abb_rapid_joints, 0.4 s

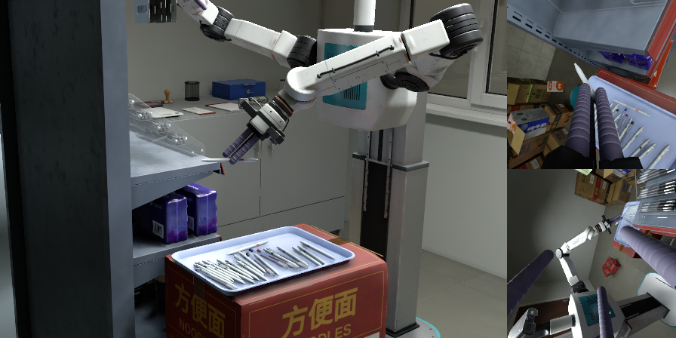R joints 126 68 87 92 132 85 -45, 566 -227 1418, 17 91 -37, 85 -32 -41, 116. L joints 126 50 43 109 65 31 2, 723 193 1035, 65 -32 -69, -72 -55 -42, 12. Torso joints 761. Camera 1714 1500 1436, -61 -75 -25, -78 63 2
T_ROB_R: MoveAbsJ [125.7,68.5,86.5,91.9,131.5,85.2,-45.4], vmax, fine, tool0;
T_ROB_R: g_MoveTo 116.0;
T_ROB_L: MoveAbsJ [126.2,50.1,42.8,109.3,64.9,30.7,2.1], vmax, fine, tool0;
T_ROB_L: g_MoveTo 12.0;
Set_torso [761.1];

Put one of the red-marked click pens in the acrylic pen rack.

T_ROB_R: MoveAbsJ [125.7,68.4,86.5,91.8,131.5,85.2,-45.4], vmax, fine, tool0;
T_ROB_L: MoveAbsJ [131.4,46.0,47.7,108.2,91.6,37.3,-29.7], vmax, fine, tool0;
T_ROB_L: g_MoveTo 10.3;
